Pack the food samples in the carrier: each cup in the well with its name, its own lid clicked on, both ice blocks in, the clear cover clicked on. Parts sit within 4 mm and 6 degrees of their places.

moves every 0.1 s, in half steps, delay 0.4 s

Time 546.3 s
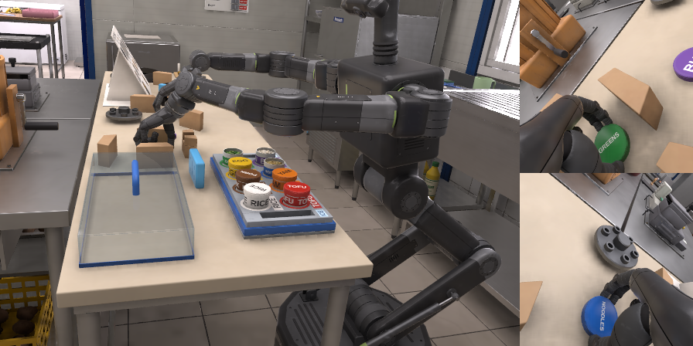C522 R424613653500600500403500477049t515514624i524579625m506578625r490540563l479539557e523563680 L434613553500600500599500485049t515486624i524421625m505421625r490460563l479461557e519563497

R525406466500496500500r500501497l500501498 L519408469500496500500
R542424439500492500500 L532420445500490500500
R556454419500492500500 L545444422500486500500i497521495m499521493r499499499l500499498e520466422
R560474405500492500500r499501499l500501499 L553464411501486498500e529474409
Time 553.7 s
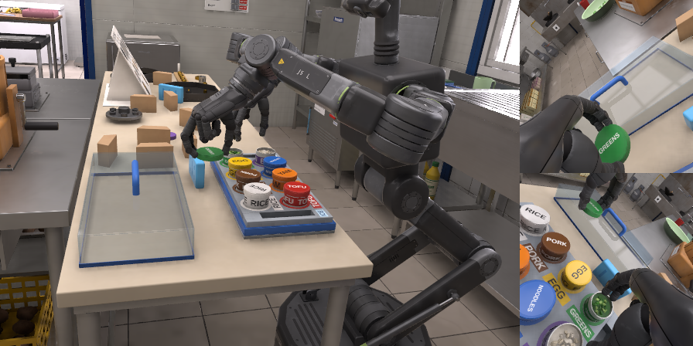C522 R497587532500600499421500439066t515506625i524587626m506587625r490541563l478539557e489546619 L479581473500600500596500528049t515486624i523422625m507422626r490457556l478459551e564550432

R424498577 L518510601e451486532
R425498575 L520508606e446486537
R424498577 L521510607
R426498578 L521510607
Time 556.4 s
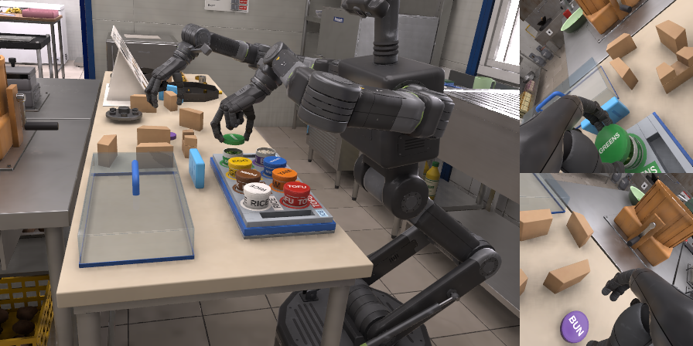C522 R433588596501600499419500441066t515506625i524587626m506587625r490540566l478539559e506557664 L489589526500600500596500527049t515486624i524422625m507422626r490457556l478459551e536547457

R502514496 L504512497e501502498
R504536497 L504526497e500506500
R503558499502500501500 L504536497
R503572499e507518508 L503536499
R504576497 L503532499
R503568499 L503522499
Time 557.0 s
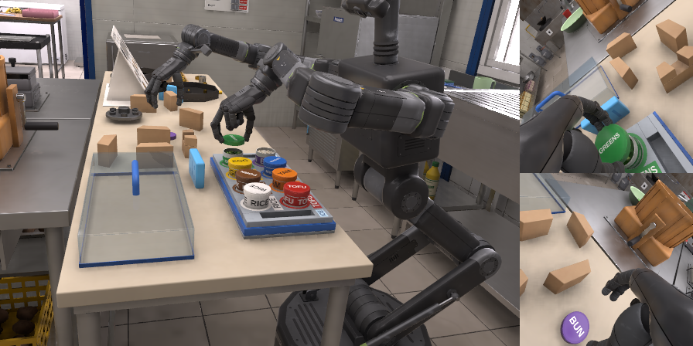C522 R433589596501600499419500441066t515506625i524587626m506587625r490540566l478539559e506558664 L489590526500600500596500527049t515486624i524422625m507422626r490457556l478459551e536547456

R503554499 L504518497
R502540501 L504522497
R500522500 L503520499
hold
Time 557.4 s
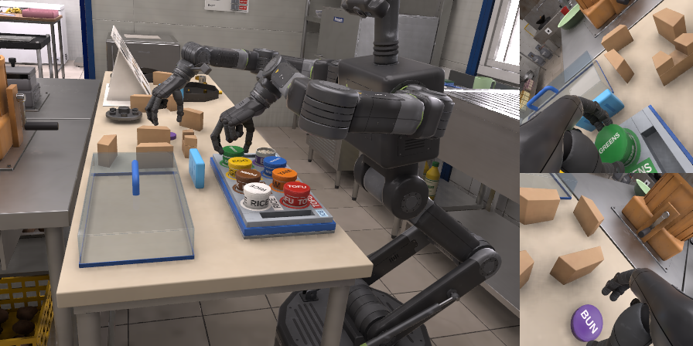C522 R433603595500600500419500441065t515506625i524587626m506587625r490540566l478539559e507562666 L489598526500600500596500527049t515486624i524422625m507422626r490457556l478459551e536551456

L504502497
R501498498 L505486498
L504484500
L504486500
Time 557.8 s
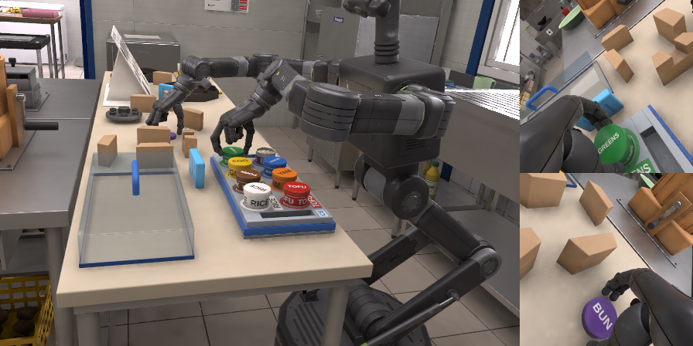C522 R433612596500600500419500441065t515506625i524587626m506587625r490540566l478539559e507565666 L489598526499600501596501527049t515487624i524423625m507422625r490457556l478459551e536552456

hold
hold
hold
Rt500504500i500496500m500495500 L503500499t502476496i499512498m499512497
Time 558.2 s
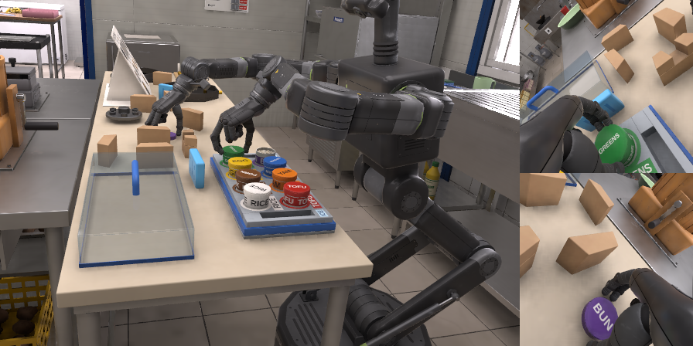C522 R432613596500600500419500441065t515506625i524587626m506586625r490540566l478539559e507565666 L489597526500600500596500527049t515487624i524423625m507422625r490457556l478459551e535551456

R503498499 L503504499t500498500i500501500m500501500
Ri500496500m500495500 L503504499t500501500i500499500m500499500
Rt500504500i500496500m500495500 L501498498t500501500i500498500m501498500
Ri500495500m500495500 L497476496t500501500i499498500m500498500
Rt500503500i500495500m500495500 L487454491500498500500t500502500i499498500m500498500
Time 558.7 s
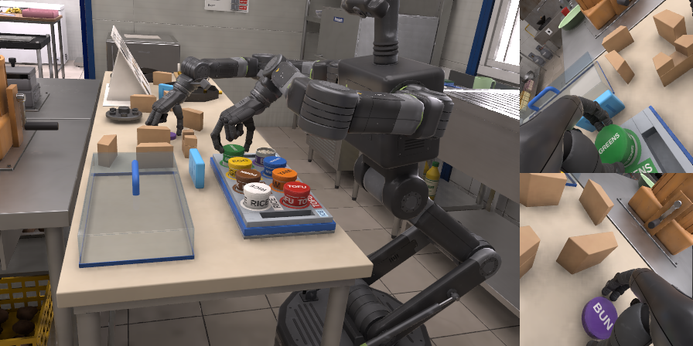C522 R433613596500600500419500441064t515507625i524586626m506586625r490540566l478539559e507565666 L489597526500600500596500527050t515487624i524423625m507422625r490457556l478459551e536551456

Rt500499500i500495500m501500500 L462446477t500506500i500493500m500493500r500501502l500501502e506468501
Rt500507499i500497499m500497499 L439450465498496499500t500505500i500494500m500495500r500500504l500502505e505476498
Rt501524496i499491498m500490497r500500498l501501498 L426462455t500502500i500496500r500501504l500501504e503490499
Rt503538491i498484497m499483495r500500497 L425478457500496500500t500499500r500503504e500498500
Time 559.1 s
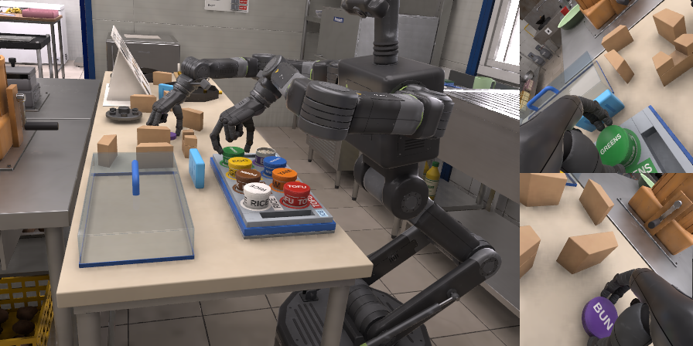C522 R433613596500600500419500441054t515511625i524581626m506580625r490540566l478539559e507565666 L489596526500600500596500527055t515490624i524420625m507420626r490457556l478459551e536550456

Rt504540489i498481496m500481494l501500497 L438488464r500502504l500500502
R503492499t504540489i498478496m500479494r500500497l500500498 L459492475r500501505
R503472499r500500497l500500498 L480496487t500499500
R504446497m499479494l500500498 Ll501500502
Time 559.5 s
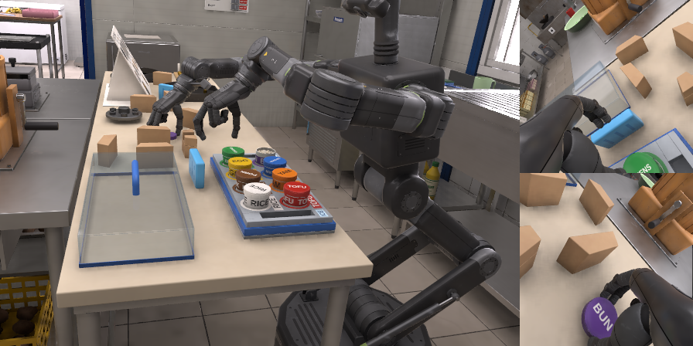C522 R433613596500600500419500441051t515512624i524579625m506578625r490540565l479539559e507565666 L478586520501600499596500529065t515494624i524414625m507414626r490458560l478460555e537546456

R505418496t504541488r500500497l501501498
R511404492
R530406478r500501497l500501498e496466495 Ll500500501
R554424459e497468496
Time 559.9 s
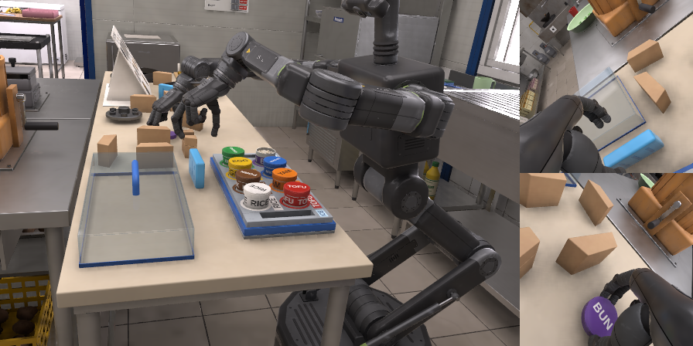C522 R433611596500600500419500441049t515513624i524578625m506577625r490540561l479540556e507565666 L467585514501600500595499530064t515493624i524414625m507414626r490460565l478460557e536546456

R573452444e497478496
R585474435r500501498l500501498 Ll500501501
R592490432
R589496432
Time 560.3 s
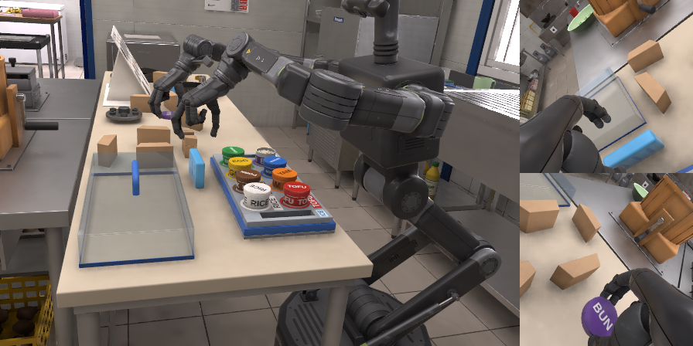C522 R435593594500600500419500441049t515513624i524578625m506577625r490541559l479541553e507559665 L467585514500600500595500530064t515493624i524414625m507414626r490460566l479460558e536546456

R585498435r499502499
R580498441
R564498453
R546496466e488492484
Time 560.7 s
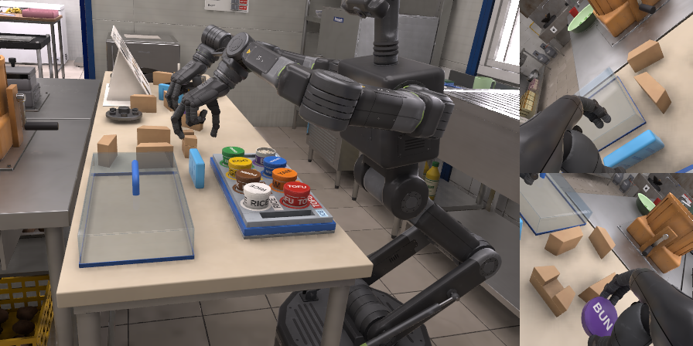C522 R452587581500600500419500441049t515513624i524578625m506577625r490542556l478542551e506556665 L468585514500600500595500530064t515493624i524414625m507414626r490460566l478461560e536546456

R524496481e494488490
Re497494496
hold
hold
